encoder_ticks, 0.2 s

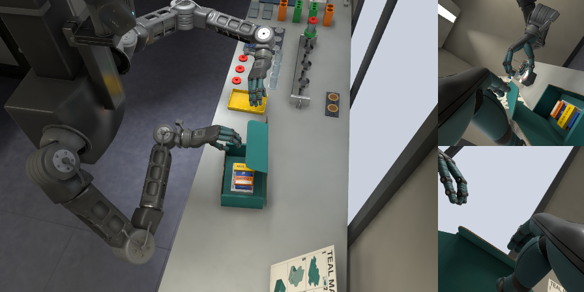R joints 36 22 -77 126 -47 -86 71, 461 33 256, 79 6 -60, 60 5 80, 52, tips 15 12 124, 20 78 126, 4 81 126, -12 82 121. L joints 63 66 -65 91 144 -68 -103, 529 240 272, 26 -51 -82, 29 85 -44, 96, tips 15 12 123, 21 -106 124, 4 -106 125, -13 -106 122. Torso joints 359. Base. Camera 556 -632 1178, -12 57 -81, 98 17 -2
2453,2294,1169,3486,1517,1068,2859,52,15,12,124,20,78,126,4,81,126,-12,82,121,2767,2798,1313,3082,3686,1275,881,96,15,12,123,21,-106,124,4,-106,125,-13,-106,122,359,0,0,2048

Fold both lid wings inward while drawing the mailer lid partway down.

2454,2288,1175,3502,1537,1050,2835,53,15,13,124,21,81,126,4,81,126,-12,82,122,2766,2798,1312,3082,3686,1276,880,96,15,12,123,21,-106,124,4,-106,125,-13,-107,121,359,0,0,2048
